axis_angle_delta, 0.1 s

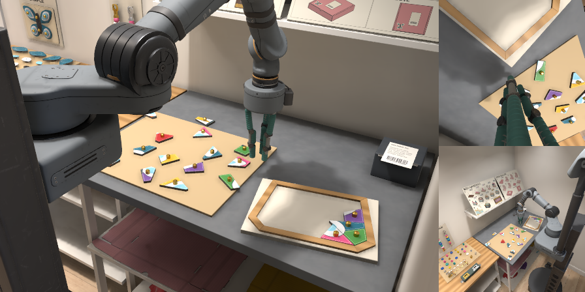R 545 -176 74, 0 0 -100, -99 -11 0, 24. Base. Camera -350 -589 666, 74 45 -50, 52 -85 1

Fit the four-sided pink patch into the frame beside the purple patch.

position: 0.9 4.8 -0.4; rotation: 0.03 -0.02 1.00 8.4
base: 0.0 0.0 0.0
